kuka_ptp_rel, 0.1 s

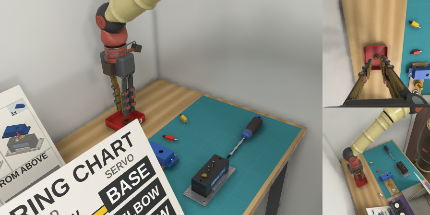R joints 4 62 14 45 0 58 -90, 832 -58 67, -1 1 -100, -100 7 1, 27. Torso joints 269. Camera 238 565 613, 49 -68 -55, -83 -56 -5

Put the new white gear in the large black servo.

PTP_REL {A1 -0.84, A2 -3.21, A3 1.45, A4 3.05, A5 0.04, A6 -1.35, A7 2.33}
